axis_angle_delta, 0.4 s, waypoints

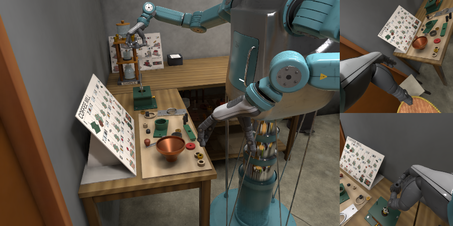R 484 -476 317, -8 43 -90, 99 17 -1, 15, tips 17 26 107, 17 66 108, 7 45 63. L 309 350 241, 0 0 -100, -86 50 0, 96, tips 15 12 123, 21 -106 124, 4 -106 125. Base. Camera 512 821 588, -12 -88 -46, -99 16 -5

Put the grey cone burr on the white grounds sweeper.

right position: 0.1 0.1 -15.6; rotation: 0.45 0.82 0.36 0.4; gripper: 0.0; thumb: 0.0 0.5 -0.2; index: 0.1 -0.8 -0.3; middle: 0.0 0.0 0.0
left position: 0.0 0.0 0.0
